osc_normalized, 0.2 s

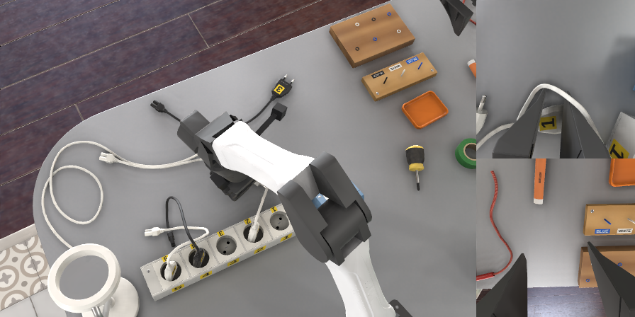R 397 -293 122, 1 3 -100, 4 100 3, 75. L 451 215 20, -7 -37 -93, -100 4 6, 24. Camera 142 584 1082, 30 -28 -91, -63 -77 3

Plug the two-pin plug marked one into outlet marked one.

[0.000, 0.000, 0.000, 0.000, 0.000, 0.000, -1.00, -0.004, -0.008, 0.000, 0.003, 0.019, 0.031, 0.37]
